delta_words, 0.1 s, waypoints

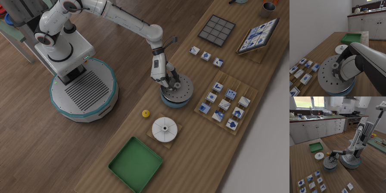R 143 966 500, 63 71 -30, -43 0 -90, 14, tips 22 42 176, 22 92 177, 9 62 92, -14 58 83, -30 58 75. Camera 1092, -3 91 41, 100 3 0

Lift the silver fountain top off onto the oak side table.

R up 30 tipaway 0 close 14t501516496i502486496m500502497r500500498l500501498
